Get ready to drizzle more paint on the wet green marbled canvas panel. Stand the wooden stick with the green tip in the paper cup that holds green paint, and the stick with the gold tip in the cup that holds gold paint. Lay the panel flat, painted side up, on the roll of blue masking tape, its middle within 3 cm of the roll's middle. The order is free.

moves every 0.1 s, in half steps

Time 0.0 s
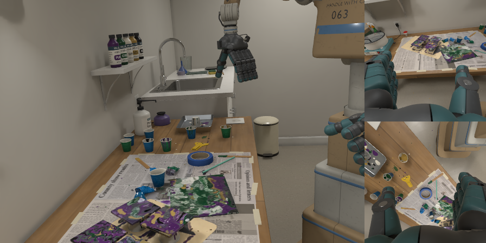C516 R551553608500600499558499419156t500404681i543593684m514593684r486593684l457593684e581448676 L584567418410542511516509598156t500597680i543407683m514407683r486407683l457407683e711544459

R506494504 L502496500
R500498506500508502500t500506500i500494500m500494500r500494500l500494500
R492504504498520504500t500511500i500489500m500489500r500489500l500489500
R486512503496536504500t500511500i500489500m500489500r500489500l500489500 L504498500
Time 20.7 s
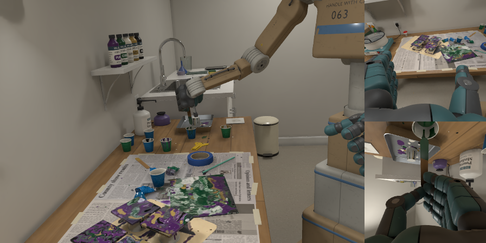C516 R496590660482542589402500481000t500488679i543506683m514506683r486506683l457506683e583541629 L584567418410542511516509598156t500597680i543407683m514407683r486407683l457407683e712544459

R497534518
R502544504
R504546494
R504542492
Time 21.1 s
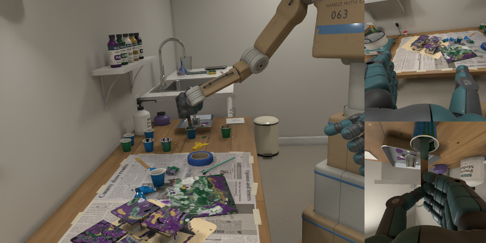C516 R495600661483542589402500481000t500488679i543506683m514506683r486506683l457506683e581541624 L584567418410542511516509598156t500597680i543407683m514407683r486407683l457407683e712544459

R504532492
R506522494
R504512498
R504504500
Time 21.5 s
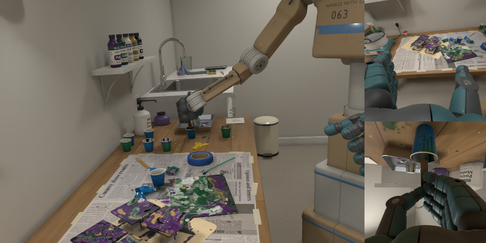C516 R495606660483542589402500481000t500488679i543506683m514506683r486506683l457506683e579540620 L584567418410542511516509598156t500597680i543407683m514407683r486407683l457407683e712544459

hold
hold
hold
hold
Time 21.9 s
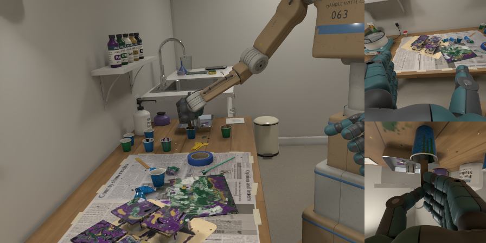C516 R495607660482542589402500480000t500488679i543506683m514506683r486506683l457506683e579540619 L584567418410542511516509598156t500597680i543407683m514407683r486407683l457407683e712544459

hold
hold
hold
R502494500
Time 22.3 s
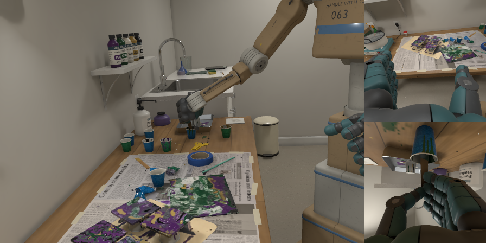C516 R495607660482542589402500480000t500488679i543506683m514506683r486506683l457506683e579540619 L584567418410542511516509598156t500597680i543407683m514407683r486407683l457407683e712544459

hold
R504494500
hold
R504496500
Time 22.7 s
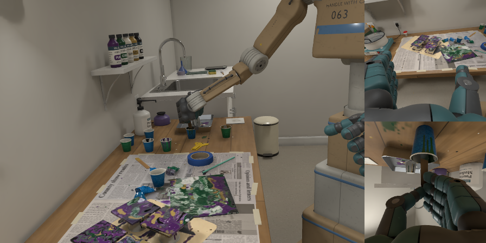C516 R495606660482542589402500480000t500488679i543506683m514506683r486506683l457506683e579540620 L584567418410542511516509598156t500597680i543407683m514407683r486407683l457407683e712544459

R504500500
R504504500
R504504500
R504504498
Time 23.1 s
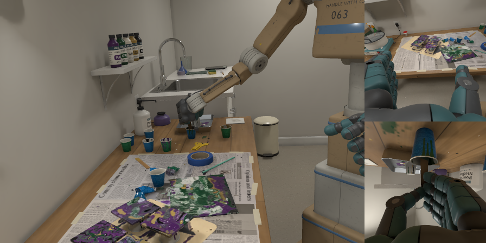C516 R495608660482542589402500481000t500488679i543506683m514506683r486506683l457506683e578540618 L584567418410542511516509598156t500597680i543407683m514407683r486407683l457407683e712544459

R504504498
R506504498
R504494500
hold
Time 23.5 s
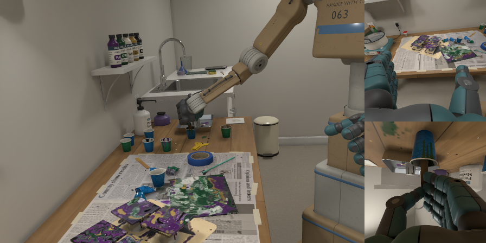C516 R495609660482542589402500480000t500488679i543506683m514506683r486506683l457506683e578540617 L584567418410542511516509598156t500597680i543407683m514407683r486407683l457407683e712544459

hold
hold
hold
R506494500
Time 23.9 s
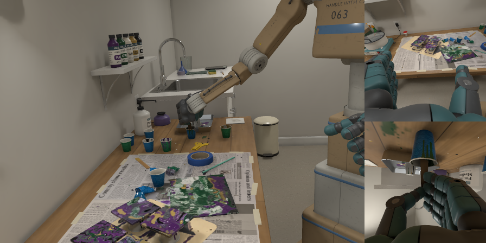C516 R495609660482542589402500480000t500488679i543506683m514506683r486506683l457506683e578540618 L584567418410542511516509598156t500597680i543407683m514407683r486407683l457407683e712544459

Rt500516492
Rt500508496i500500499m500500499r500500499l500500499
Rt500493499i500511500m500511500r500511500l500512500
Rt500485501i500518501m500518501r500518501l500517500
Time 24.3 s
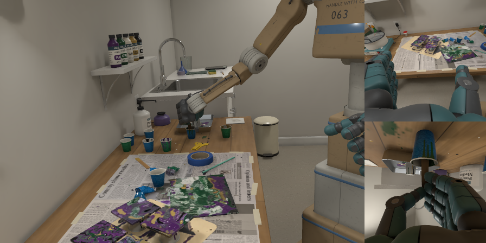C516 R495609660482542589402500480000t500489678i543509683m514509683r486509683l457509683e578540618 L584567418410542511516509598156t500597680i543407683m514407683r486407683l457407683e712544459

Rt500480502i500514500m500514500r500514500l500513500
Ri500513501m500513501r500513501l500513501
hold
hold
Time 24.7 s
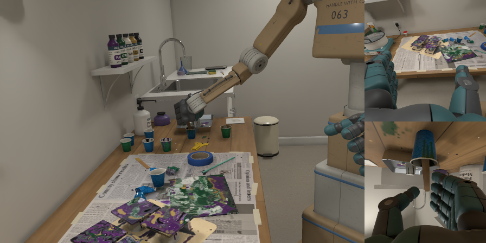C516 R495609660482542589402500480030t500471680i543527684m514527684r486527684l457527684e578540618 L584567418410542511516509598156t500597680i543407683m514407683r486407683l457407683e712544459

Ri500502500m500502500r500502500l500502500
Rt500499500
hold
hold
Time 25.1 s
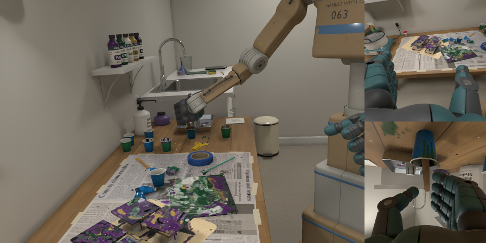C516 R495609660482542589402500480032t500469680i543528684m514528684r486528684l457528684e578540618 L584567418410542511516509598156t500597680i543407683m514407683r486407683l457407683e712544459

hold
hold
R504494498
R507486488
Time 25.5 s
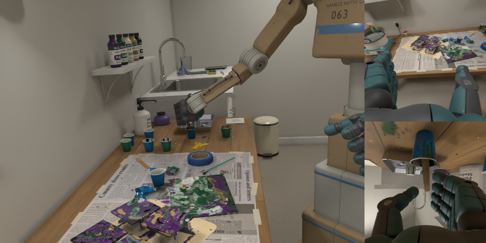C516 R495608660482542589402500481032t500469680i543528684m514528684r486528684l457528684e578540618 L584567418410542511516509598156t500597680i543407683m514407683r486407683l457407683e712544459

R509476476
R512462466
R512448462
R510438464
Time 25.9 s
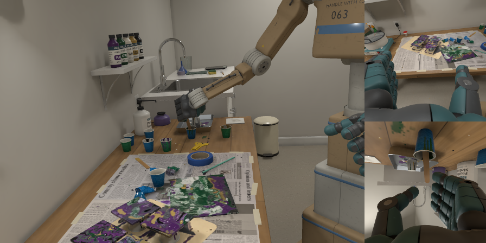C516 R497600652482543589402500480032t500469680i543528684m514528684r486528684l457528684e582543620 L584567418410542511516509598156t500597680i543407683m514407683r486407683l457407683e712544459

R507438470
R507452480
R504470490
R502484496
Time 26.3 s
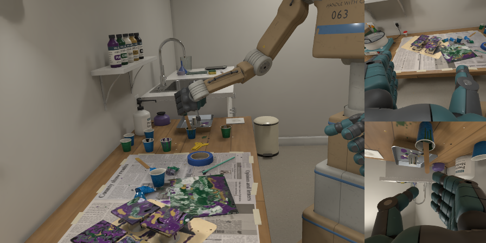C516 R498592648482543589402500480032t500469680i543528684m514528684r486528684l457528684e584543622 L584567418410542511516509598156t500597680i543407683m514407683r486407683l457407683e712544459

hold
hold
hold
Rt500511500i500508500m500508500r500508500l500508500
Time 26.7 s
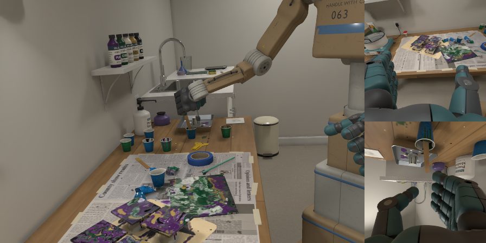C516 R498591648482542589402500480033t500470680i543528684m514528684r486528684l457528684e584543622 L584567418410542511516509598156t500597680i543407683m514407683r486407683l457407683e712544459

Rt500516496i500513502m500513502r500513502l500513502
Rt500519493i500513502m500513502r500513502l500513502
Rt500519492i500513501m500513501r500513501l500513501
Rt500518491i500513501m500513501r500513501l500513501
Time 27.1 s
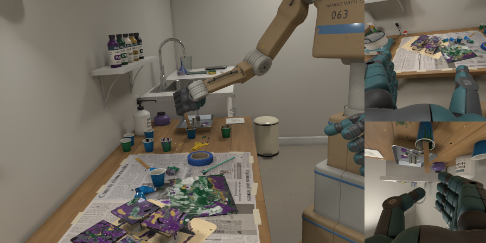C516 R498591648482542589402500480030t500486676i543542685m514542685r486542685l457542685e584543622 L584567418410542511516509598156t500597680i543407683m514407683r486407683l457407683e712544459

Rt500517491i500513501m500513501r500513501l500513501
Rt500516491i500513500m500513500r500513500l500513500
Rt500514492i500511499m500511499r500511499l500511499
Rt500513494i500510499m500510499r500510499l500510499
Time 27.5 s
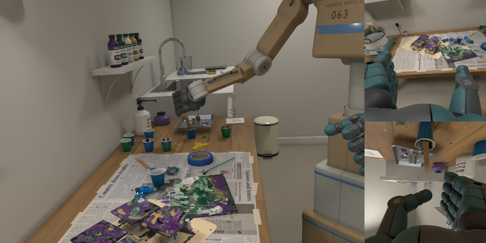C516 R498591648482542589402500480028t500505666i543558685m514558685r486558685l457558685e584543622 L584567418410542511516509598156t500597680i543407683m514407683r486407683l457407683e712544459

Rt500512494i500509498m500509498r500509498l500509498
Rt500511494i500509498m500509498r500509498l500509498
hold
R502492500
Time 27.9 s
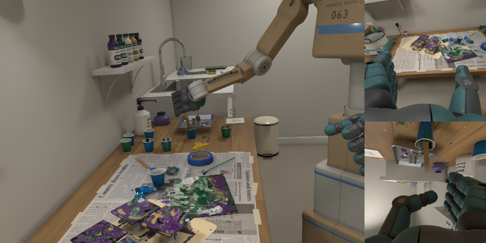C516 R498591648482542589402500480026t500516660i543568684m514568684r486568684l457568684e584543622 L584567418410542511516509598156t500597680i543407683m514407683r486407683l457407683e712544459

R496470498496502502500
R488442493492502504500t500502499
R480422489482504505500
R473412485474508509500
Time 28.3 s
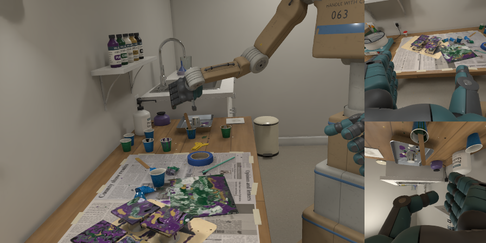C516 R494579646482550585402495483025t500518659i543568683m514568683r486568683l457568683e581541626 L584567418410542511516509598156t500597680i543407683m514407683r486407683l457407683e712544459

R463406476465510510500
R458404466459512512500
R454408458455514514500
R450414452453516514500
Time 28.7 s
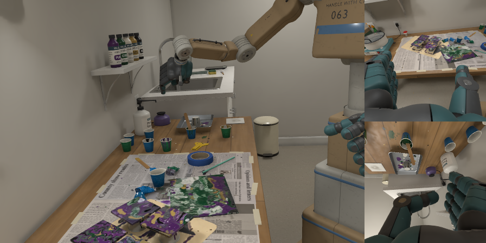C516 R484560637483572567402482494025t500518659i543569683m514569683r486569683l457569683e569527633 L584567418410542511516509598156t500597680i543407683m514407683r486407683l457407683e712544459

R448422446451518514500
R449428442449518516500
R451438438447520518500
R453448436447520516500
